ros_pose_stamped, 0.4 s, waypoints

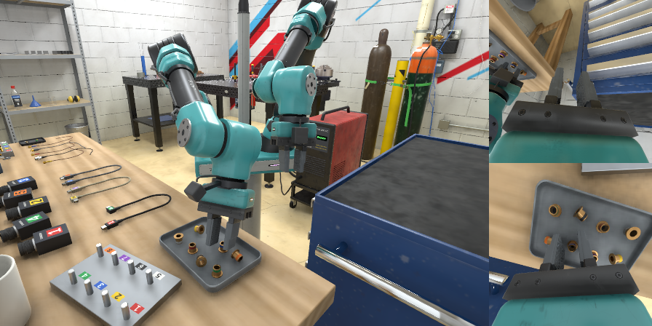R 815 -189 914, 35 -21 -91, -52 -86 0, 25. L 673 -5 997, 24 -8 -97, -4 100 -9, 25. Camera 1264 -222 1250, -92 16 -37, 17 99 0
right_pose: {position: {x: 0.8153, y: -0.1892, z: 0.9138}, orientation: {x: 0.942, y: -0.262, z: 0.202, w: 0.055}}
right_gripper: {position: 0.0253}
left_pose: {position: {x: 0.6734, y: -0.0052, z: 0.9966}, orientation: {x: -0.023, y: 0.992, z: -0.042, w: 0.120}}
left_gripper: {position: 0.0253}

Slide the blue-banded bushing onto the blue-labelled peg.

right_pose: {position: {x: 0.8153, y: -0.1891, z: 0.9078}, orientation: {x: 0.942, y: -0.262, z: 0.202, w: 0.055}}
left_pose: {position: {x: 0.6733, y: -0.0054, z: 0.9969}, orientation: {x: -0.023, y: 0.992, z: -0.042, w: 0.120}}
